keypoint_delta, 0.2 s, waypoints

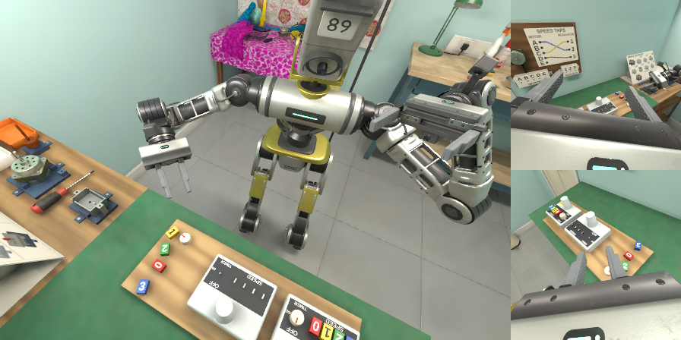R -152 468 331, 37 53 -76, -89 -3 -46, 35. L 275 234 295, -82 7 -56, -53 25 81, 110. Base. Camera 678, 6 75 66, 100 -8 0

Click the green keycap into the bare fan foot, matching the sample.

R495541477468522494461524511 L500500500
